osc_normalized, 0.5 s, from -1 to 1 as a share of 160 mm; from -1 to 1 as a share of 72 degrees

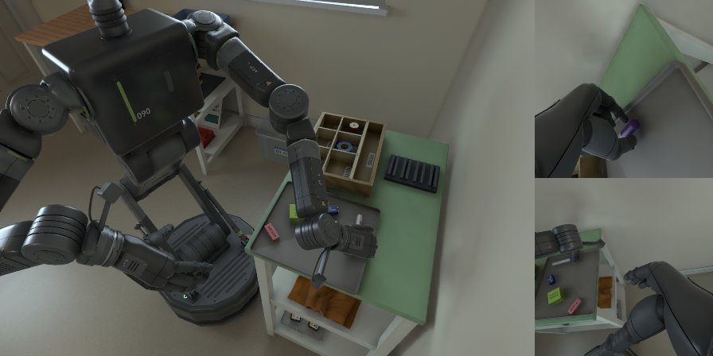R 396 -182 1030, -18 69 -70, 97 -1 -26, 96, tips 15 -12 123, 21 106 124, 4 106 125, -13 107 122, -28 104 102. L 603 156 821, -24 44 -86, -87 -48 0, 11, tips 15 -28 125, 15 -65 125, 6 -44 75, -10 -40 66, -22 -39 59. Base. Camera 739 -277 1565, -48 46 -74, 73 68 -5

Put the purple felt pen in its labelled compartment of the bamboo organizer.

[0.000, 0.000, 0.000, 0.000, 0.000, 0.000, -1.00, 0.000, 0.000, 0.000, 0.000, 0.000, 0.000, 0.000, 0.000, 0.000, 0.000, 0.000, 0.000, 0.000, 0.000, 0.000, 0.000, 0.000, 0.000, 0.000, 0.000, 0.000, 0.99, 0.007, -0.058, 0.000, 0.010, 0.051, -0.002, 0.000, 0.000, 0.000, 0.000, 0.000, 0.000, 0.000, 0.000, 0.000, 0.000, 0.000, 0.000]
